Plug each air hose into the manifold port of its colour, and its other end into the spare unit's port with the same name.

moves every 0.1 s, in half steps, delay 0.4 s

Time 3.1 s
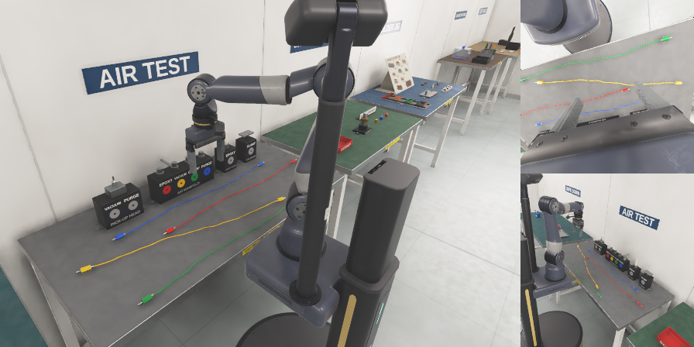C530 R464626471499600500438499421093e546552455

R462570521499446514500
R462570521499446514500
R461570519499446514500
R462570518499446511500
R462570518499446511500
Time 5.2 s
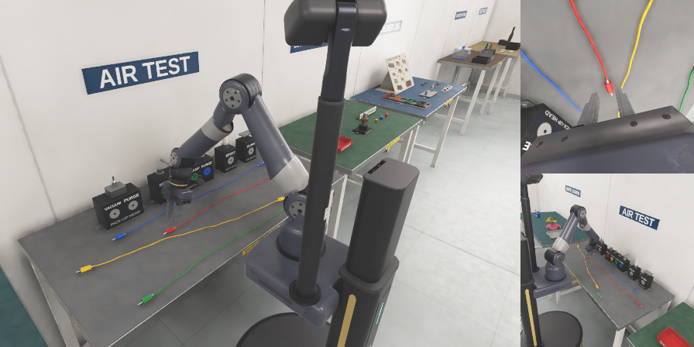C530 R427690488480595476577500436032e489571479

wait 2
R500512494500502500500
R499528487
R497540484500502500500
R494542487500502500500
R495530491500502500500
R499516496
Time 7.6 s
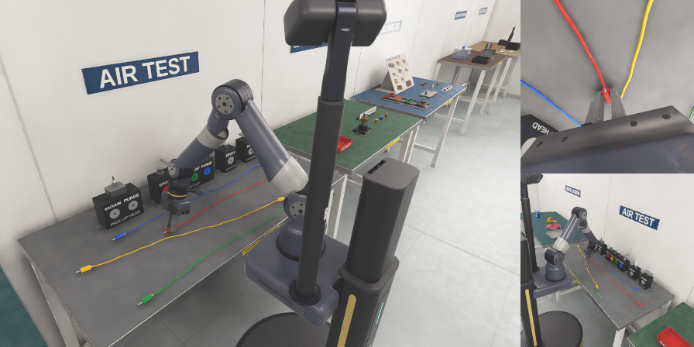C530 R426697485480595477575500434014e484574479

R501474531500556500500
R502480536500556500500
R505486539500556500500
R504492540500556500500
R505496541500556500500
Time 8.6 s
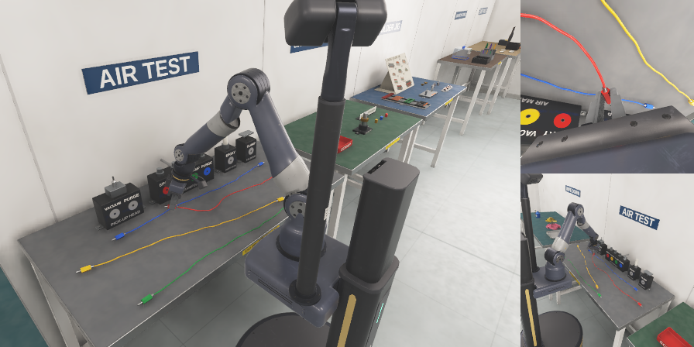C530 R426684501469595502493500400014e494566477

R488508546501544501500
R483508544501530501500
R484508536500514500500
R489506523
R495502510
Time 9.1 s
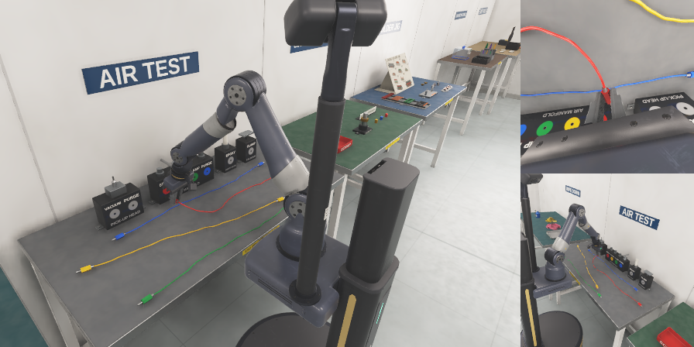C530 R424686512475595517445500417014e491569479

hold
hold
R501498510
R499496520500502500500
R497498521
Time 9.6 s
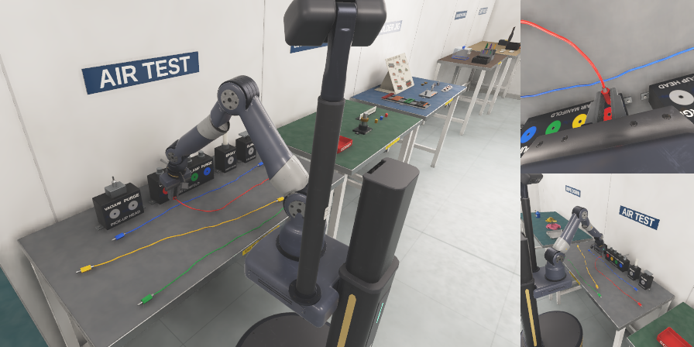C530 R421688521477595520434500425014e487573482

R496498520
R495496518
R492498515
R491498514
R491498511
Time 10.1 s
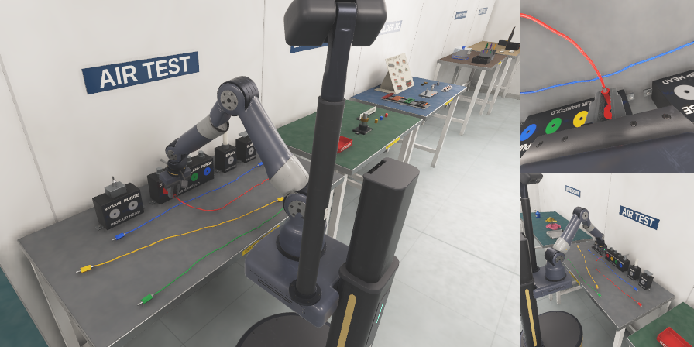C530 R420688524477595521433500426014e487574484

R490498509501500501500
R488498511503500503500
R486498515
R483496518503500506500
R481496517
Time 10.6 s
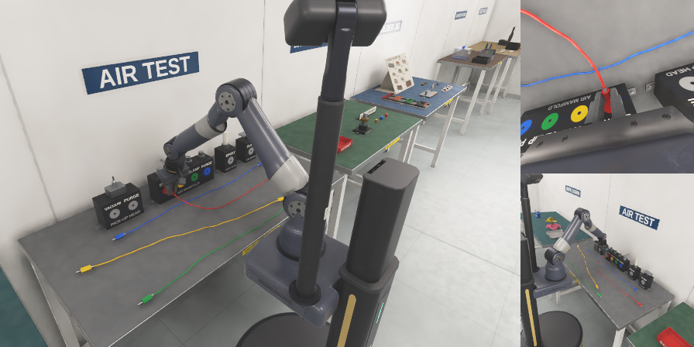C530 R417687528477595521433500426014e485576486

R478496520505500506500
R481496520
R481496520
hold
hold
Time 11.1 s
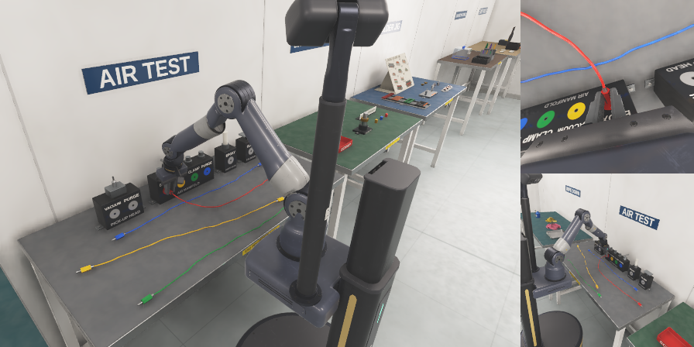C530 R415687530477595521433500426014e484577487

R493496507503502506500
R503498497500502503500
R507498496500502500500
hold
R504498499
R501498501
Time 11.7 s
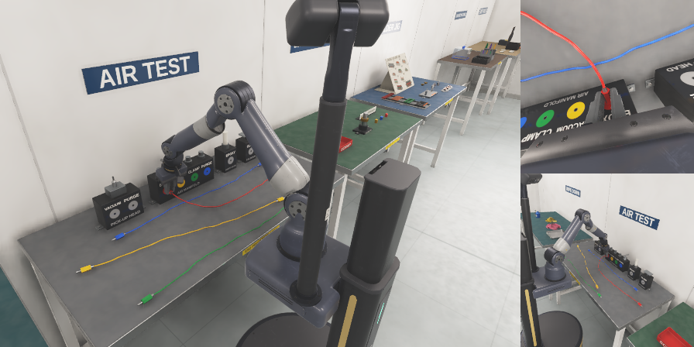C530 R415687530477595521434500425014e484578487

hold
hold
R501498501500500500518
hold
hold
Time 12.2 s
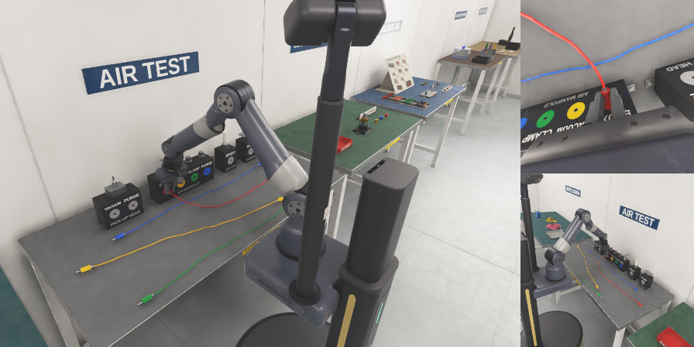C530 R415687530477595521433500426014e484577487

hold
R503496497
R507484496
R516470497
R539458508500504500500
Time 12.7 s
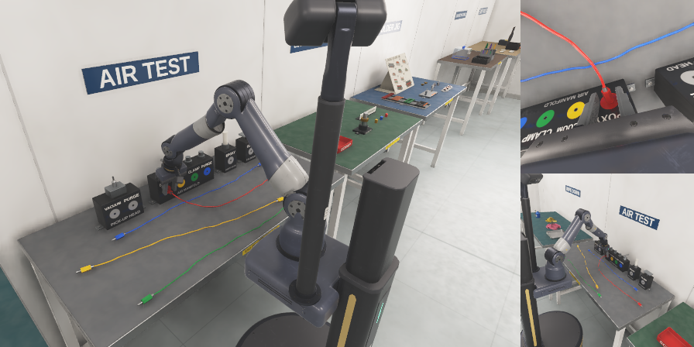C530 R415687530477595521433500426032e484577487

R564450529500510500500
R583460557500526500500
R594476580500542500500
R597490593500552500500
R598496594500554500500
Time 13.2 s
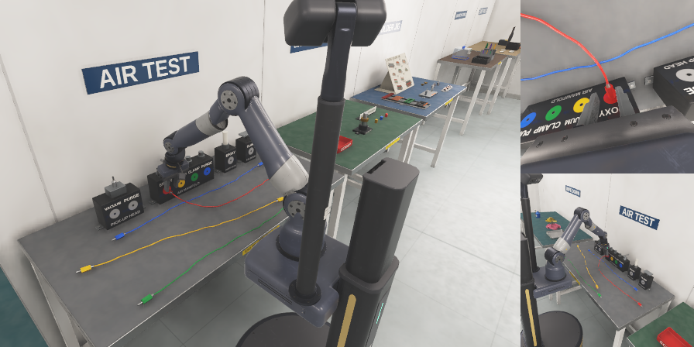C530 R419682530477595521432500426032e488573485

R596498594500554500500
R597500596501554499500
R594502593501554499500
R593500591500554500500
R596500591500554500500
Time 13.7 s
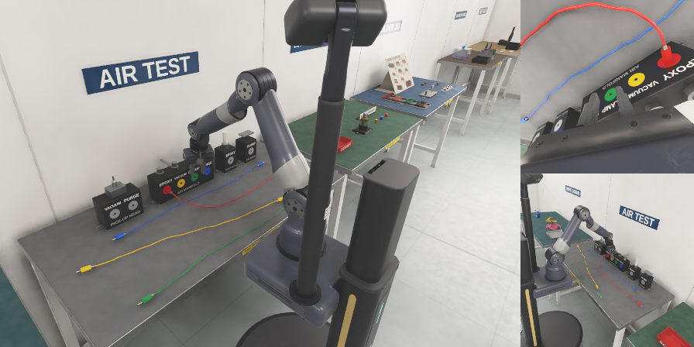C530 R443676551486595528410499457032e500568491

R596500591501554499500
R594502590501554499500
R593508588501552499500
R595518587500552500500
R591528583500550500500
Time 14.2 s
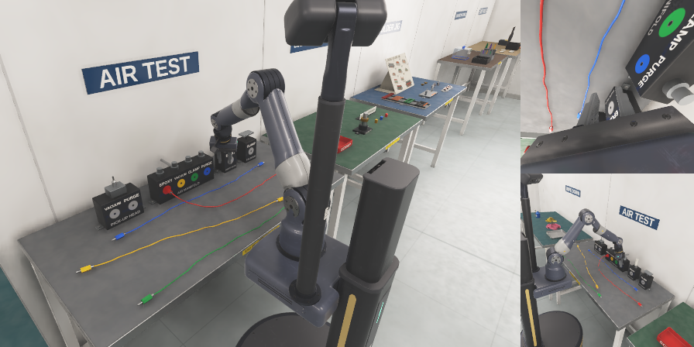C530 R466676574500595530400499502032e506572503

R577540571501538499500
R562548557501526499500
R543542539501514499500
R523528520
R508512506
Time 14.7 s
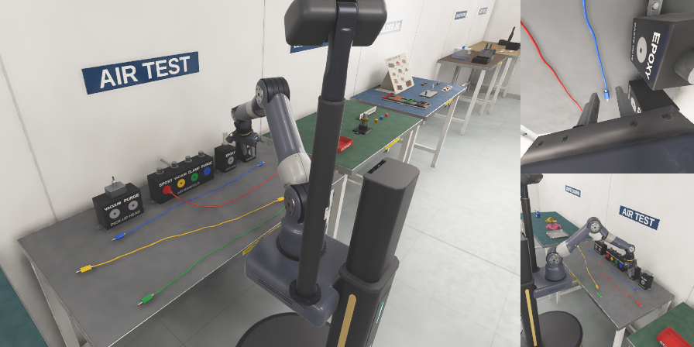C530 R494680602516595525416500555032e512583520

R501502499
R500498497
hold
hold
hold
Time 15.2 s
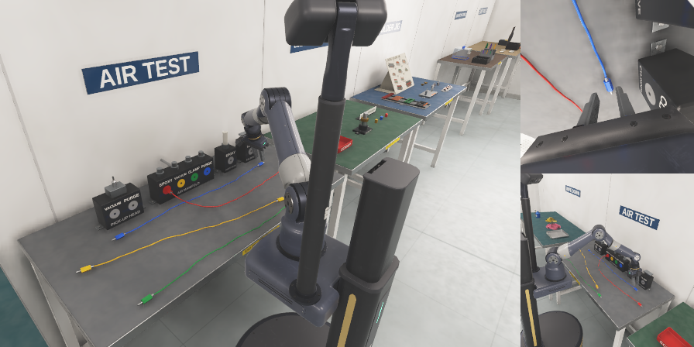C530 R504690611520595523424500565032e515592528

hold
R500498497
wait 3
R499512501
R500526506500502500500
R502538509
R505540509
R505528506
R504514502
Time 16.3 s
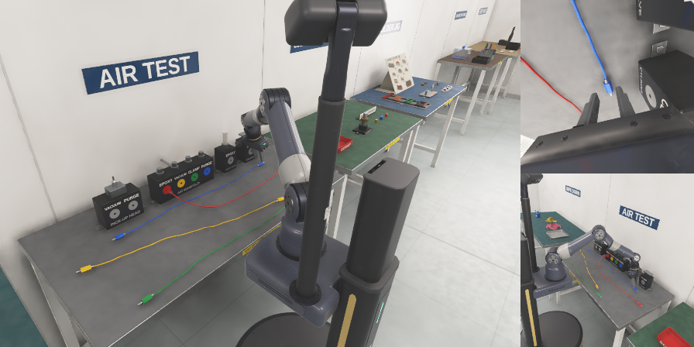C530 R504692611520595524424500565032e515593529

hold
hold
hold
R501498499500500500468
hold
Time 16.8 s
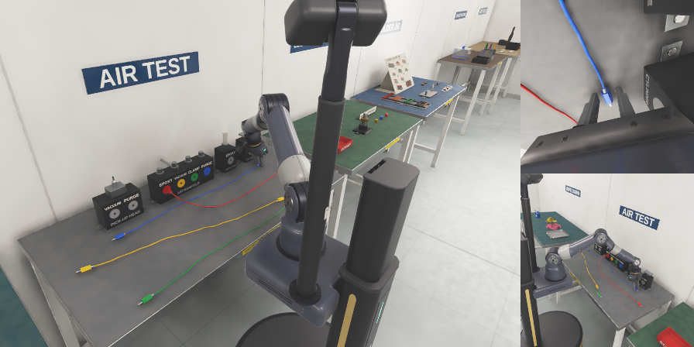C530 R505699613520595523424500565032e514598532

hold
hold
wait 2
R500492497
R497478494
R491458487500494500500
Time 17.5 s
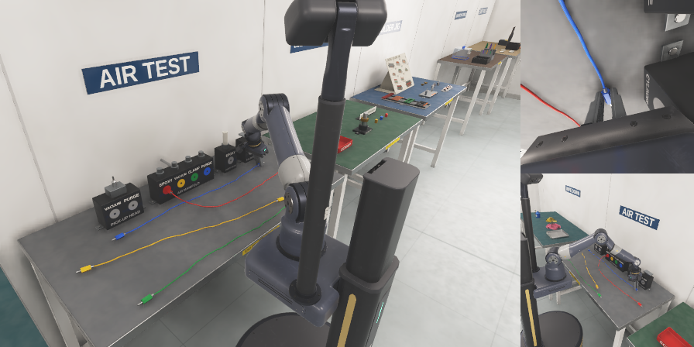C530 R505699613520595523424500565015e514599532

R481438476500480500500
R474436465500464500500
R468446456499454501500
R463462450499448501500
R459472445500446500500
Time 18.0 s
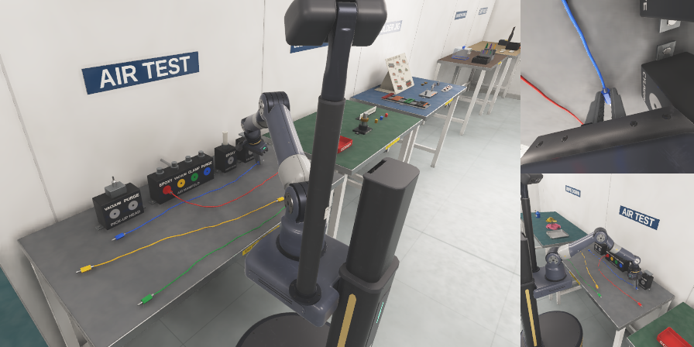C530 R504696613520595524424500565014e514595530

R456480440500446500500
R459488440499448501500
R459494437499446501500
R458498435500444500500
R458500435501444501500
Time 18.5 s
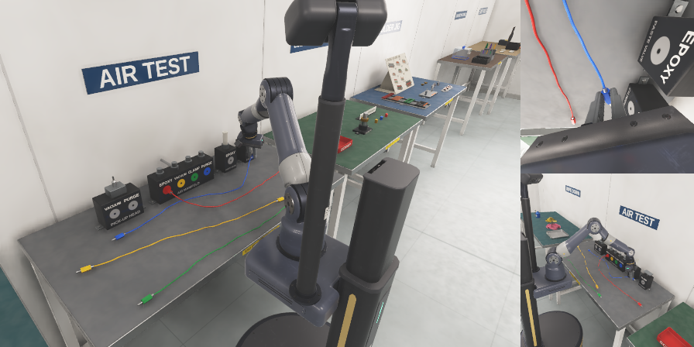C530 R496683602510595529405500531014e515580518

R458500435499446501500
R458500438499448501500
R457502437500446500500
R452504435500446500500
R444506432499448501500
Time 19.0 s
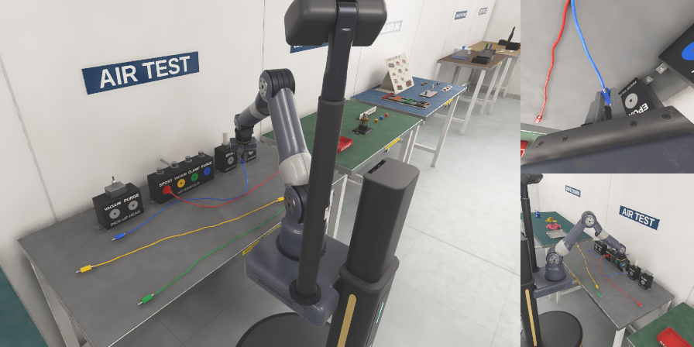C530 R483681583492595530403500475014e515572508

R432512440499460501500
R423520453500480500500
R431524474500494500500
R452518495
R476510503
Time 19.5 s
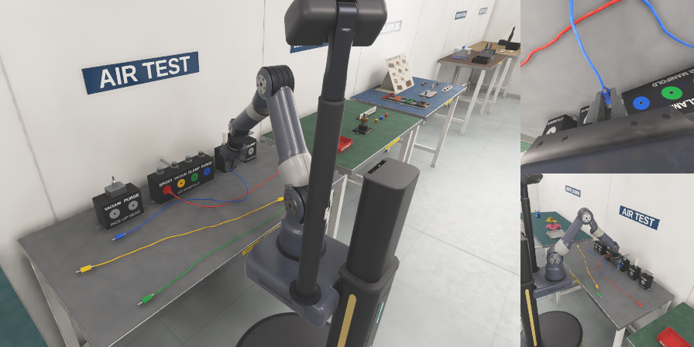C530 R470682566479595522427500431014e512568501

R491504502
hold
hold
hold
hold
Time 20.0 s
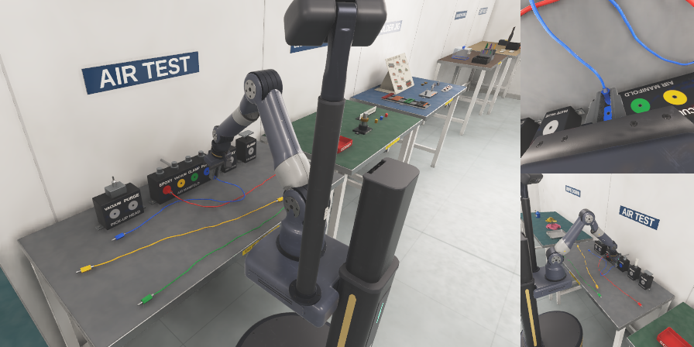C530 R455687560477595520434500425014e504572502

hold
R503498500
hold
hold
hold
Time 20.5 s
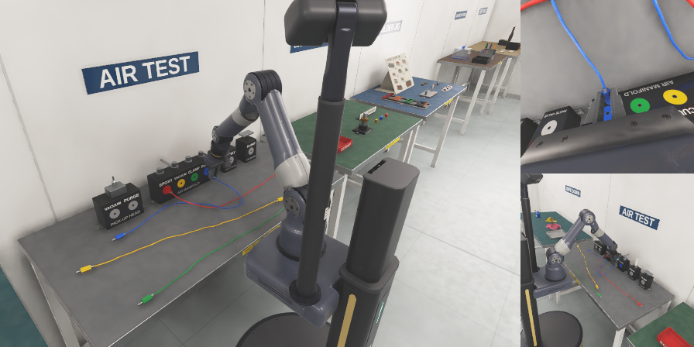C530 R454687560477595520434500425014e504572502

R502500514
R501500526
R497500527500498500500
R493498519
R491498517
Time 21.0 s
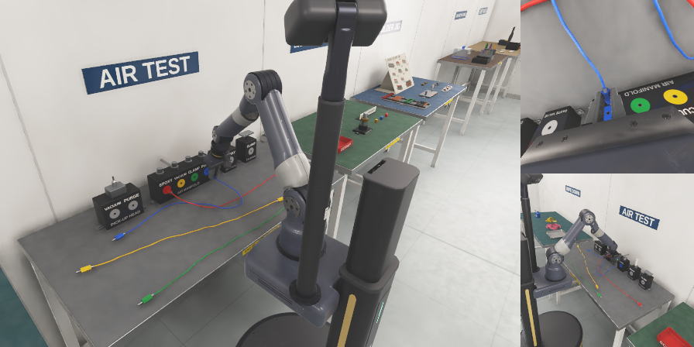C530 R454687560477595520434500425014e504572502

R489498512
R488498511501500501500
R487498509503500503500
R485498513
R481496517504500504500
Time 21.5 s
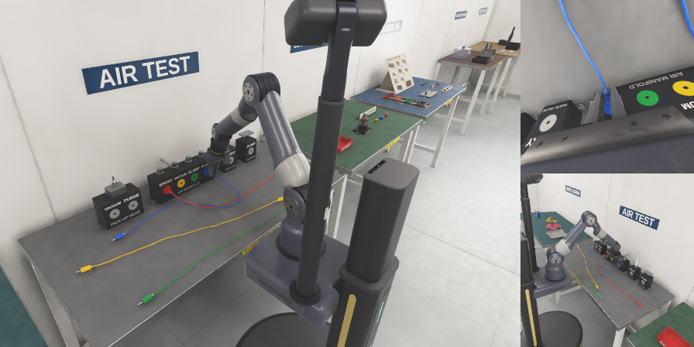C530 R453687567477595520435500424014e503575505

R479496519
R476496521505500506500
R475496523
R475496526
hold
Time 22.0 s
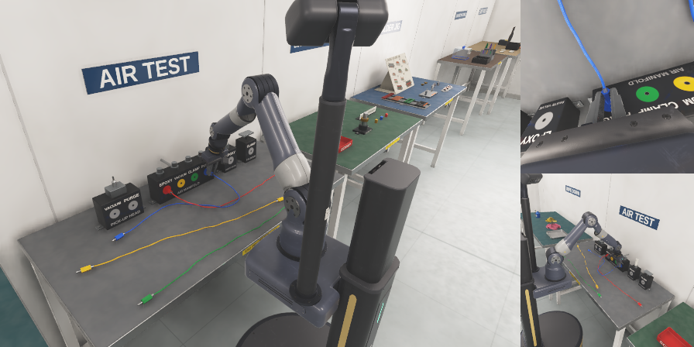C530 R451687568476595520435500424014e501577506

hold
R479496519510502508500
R479496519
hold
R481496517505500506500
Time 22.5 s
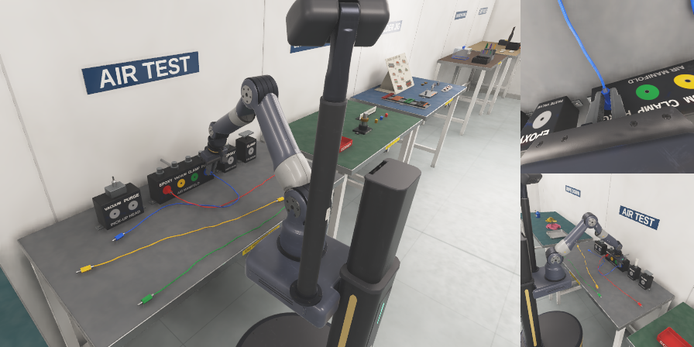C530 R450687569477595519435499424014e501578507

R493496507503500503500
R504498499501500501500
R507498496500500500500
R506498495
R503498497
R500498500
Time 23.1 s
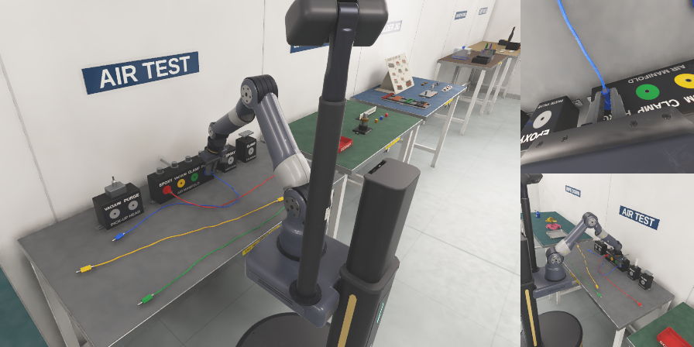C530 R450687569477595520434500425014e501577507

hold
hold
R501498499500500500518
hold
hold
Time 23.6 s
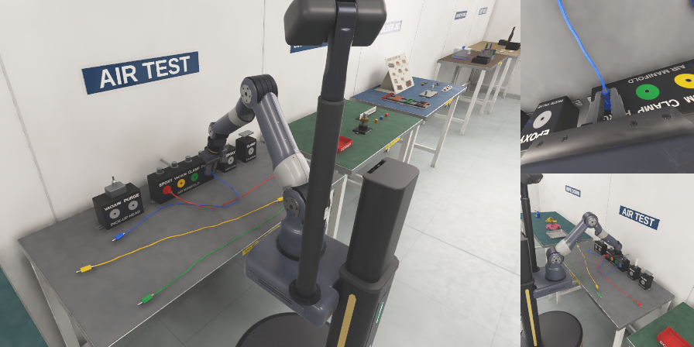C530 R450687569477595520434500425014e501577507

hold
hold
hold
R504492499
R507480493
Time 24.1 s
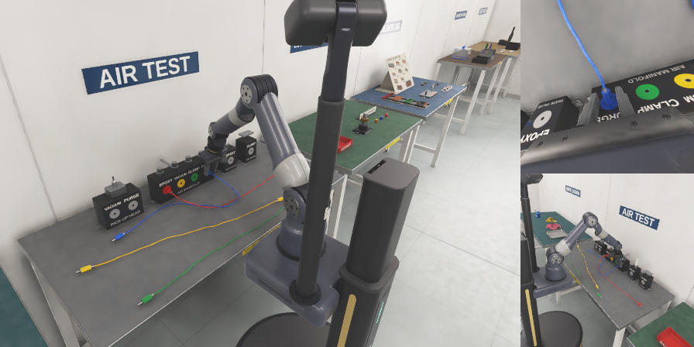C530 R450687569477595520434500425032e501577506

R504464475500498500500
R491450449500492500500
R468452426500480500500
R447468408500464500500
R432484400500452500500
R426492400499446501500
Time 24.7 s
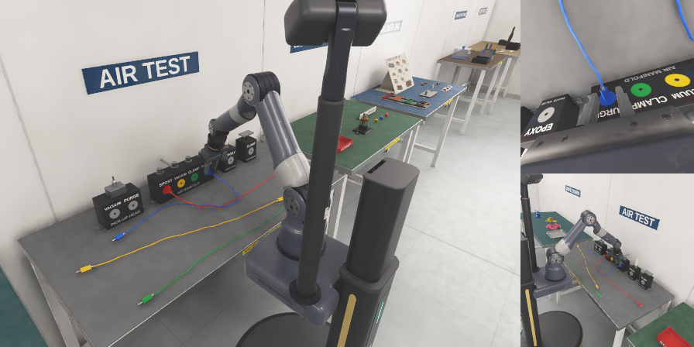C530 R450682565477595520435500424032e503574504

R427498404499446501500
R426500403499446501500
R427498404500446500500
R427498404499446501500
R427500404499446501500
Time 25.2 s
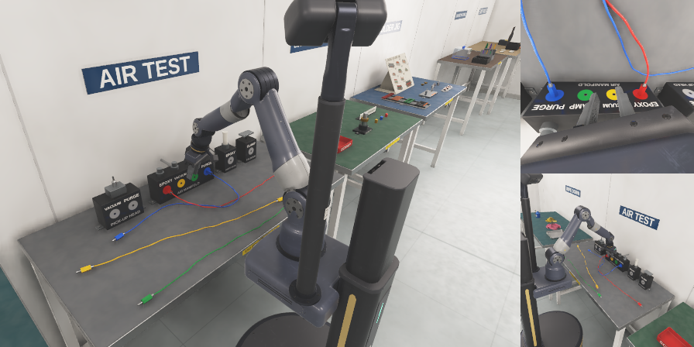C530 R434676540471595509470500405032e501568492

R429500403499446501500
R430502404499446501500
R430504404500448503500
R431512406500448503500
R433522404500446500500
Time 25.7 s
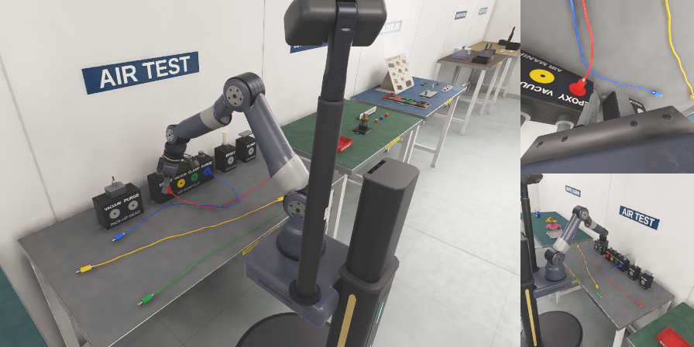C530 R415676516470595495516500401032e491571485

R439534412500452500500
R449544425499466501500
R463544444499480501500
R478534466
R491518484
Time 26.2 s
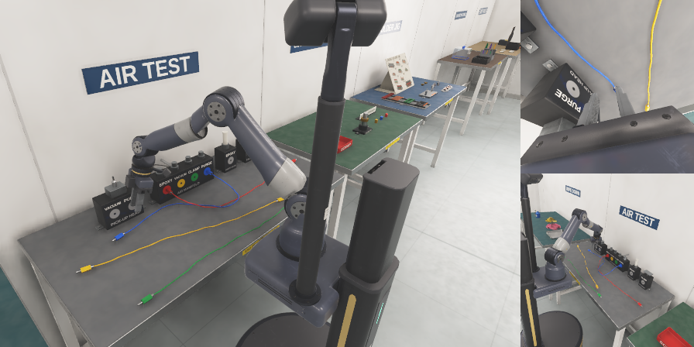C530 R394680487477595480566500425032e477580478

R499506496
hold
hold
hold
hold
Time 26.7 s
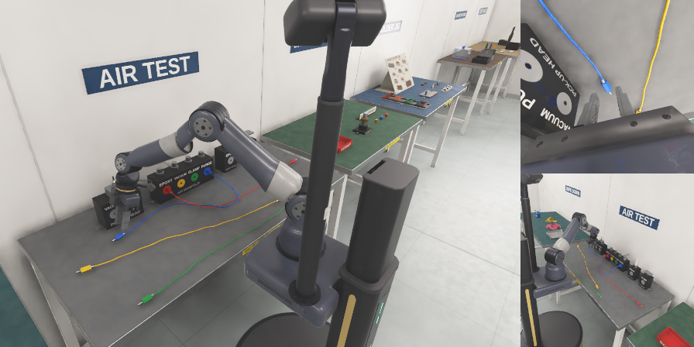C530 R386689477480595477575500434032e467589473

hold
R504498502
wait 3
R500510497500490500500
R499526493500482500500
R496538490500482500500
R495540491499484501500
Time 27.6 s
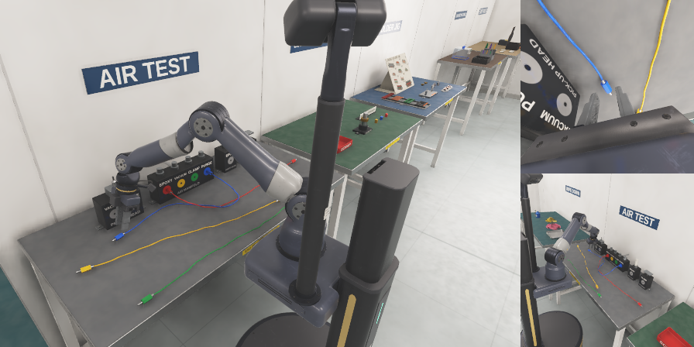C530 R386689477480595477575500434032e467590474

R497528494499490501500
R500512497
hold
hold
hold
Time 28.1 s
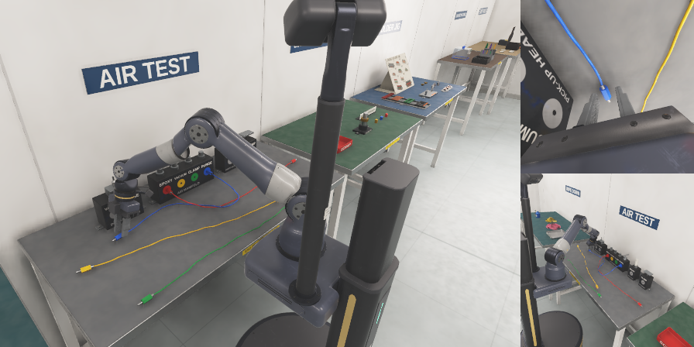C530 R385697475483595474583500444032e463596474

R503498500500500500468
hold
hold
hold
hold
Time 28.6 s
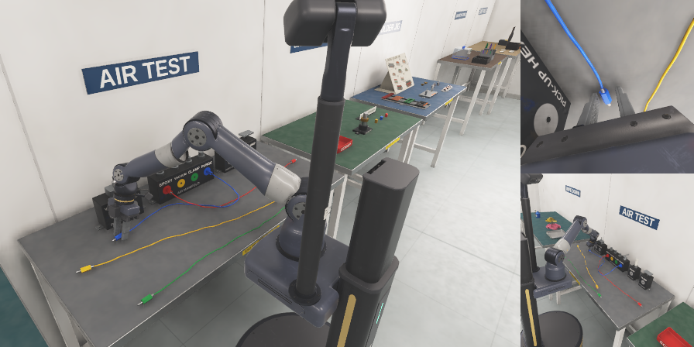C530 R384699475483595474584500445032e462597474

hold
R504490502
R506476503
R505470506501510501500
R503472506500528500500
R503476506500542500500
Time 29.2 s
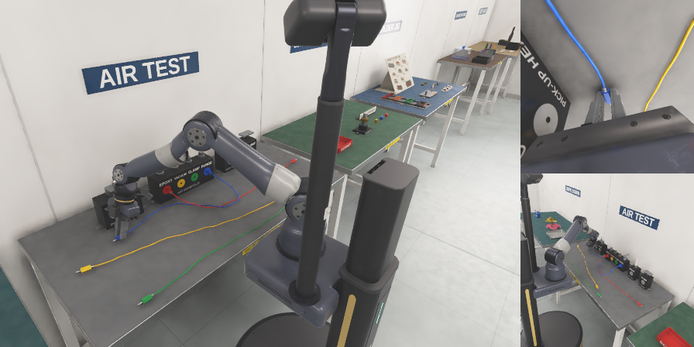C530 R384699474483595474584500445014e462597474

R503480506500550500500
R504480507500552500500
R505482509500554500500
R507482507500554500500
R507482507501554499500
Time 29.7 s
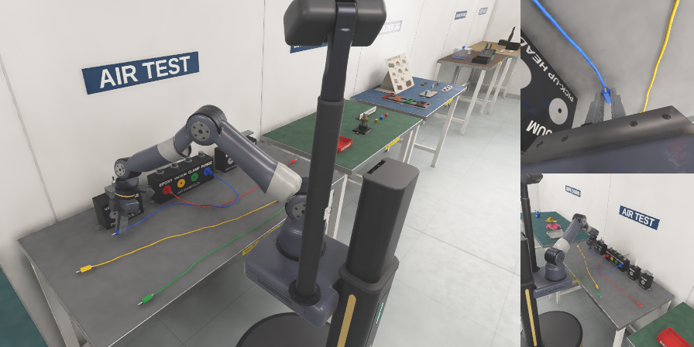C530 R385693476478595478572500430014e466591473

R509484510501554499500
R511486512500556500500
R511486512500556500500
R514488512500554500500
R515490514501554501500
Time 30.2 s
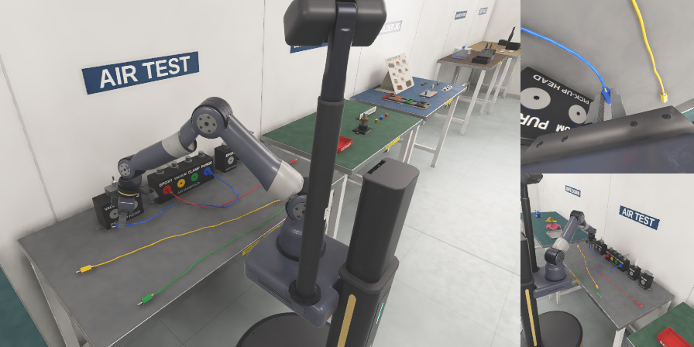C530 R386689478470595491529500404014e470585470

R515492514500556500500
R518494514500556500500
R518496514500556500500
R524498521500548500500
R533504537500534500500
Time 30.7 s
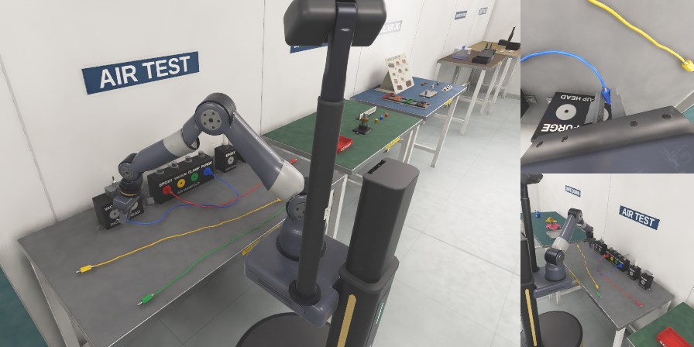C530 R388686481470595507477500403014e473581466

R530506545500520500500
R513506542500510500500
R501504526
R499502511
hold
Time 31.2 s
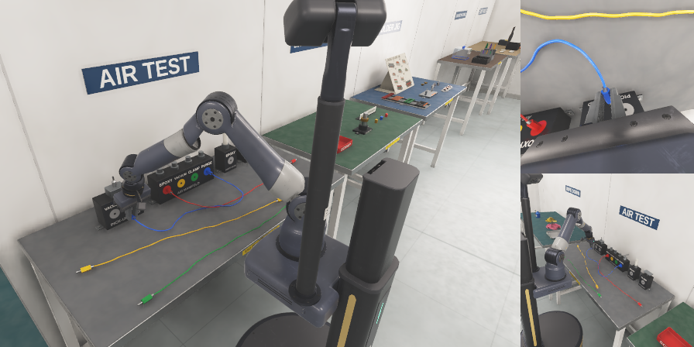C530 R394686487476595519437500422014e474580466

R503498500
hold
R503498506
R503498516
R503500521
R500500521
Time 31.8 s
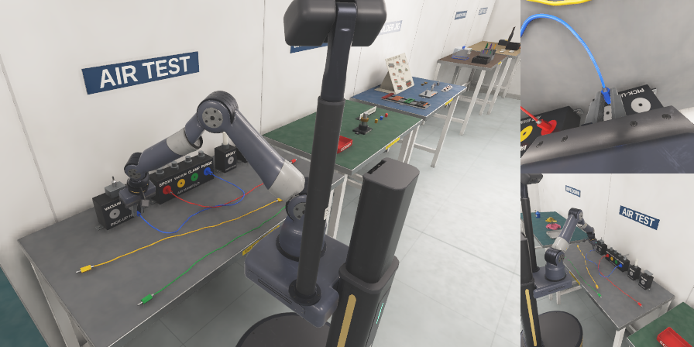C530 R395687493477595521434500425014e474580468

R498498518
R495498515
R494498514
R492498512501502501500
R489498512
